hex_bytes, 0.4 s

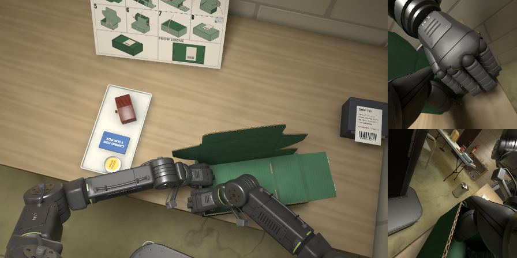R 30 1200 156, 0 100 0, -99 0 -12, 21, tips 12 22 104, 17 56 105, 3 56 105, -10 57 102, -23 58 92. L 24 1208 231, 1 100 3, -99 1 -14, 16, tips 13 -24 105, 17 -53 105, 3 -53 105, -11 -53 102, -23 -55 92. Base. Camera 2043, 0 95 32, 100 0 0

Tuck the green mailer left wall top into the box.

7ED7FE823800800800EB58188C07CA8017AC7E98007CA7EB8007CC8007FE7DD8007ED801761800800800D977FF7F17FC8008147FF800800800800800800800800800800800800
